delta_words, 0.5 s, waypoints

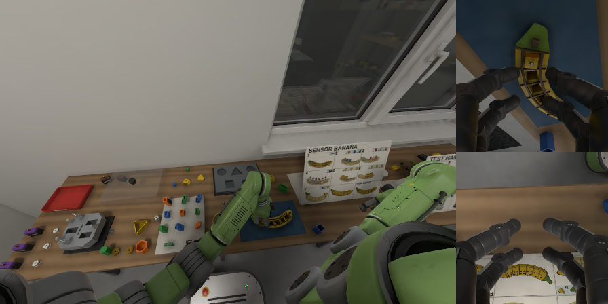R 569 601 235, 0 100 0, -100 0 -10, 22, tips 18 -19 147, 18 19 147, -18 19 147, -18 -19 147. L 159 684 250, 24 97 -9, 32 0 95, 26, tips 18 21 146, 18 -21 146, -18 -20 147, -18 20 146. Base. Camera 747, 0 73 69, 100 0 0

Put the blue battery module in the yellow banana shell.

R right 0 tipaway 0 close 1t500500500i500500500m500500500r500500500 L left 97 up 32 away 41 tipaway 1 ccw 9 tipleft 6 open 1t500501500i500499500m500500500r500500500 B500500500
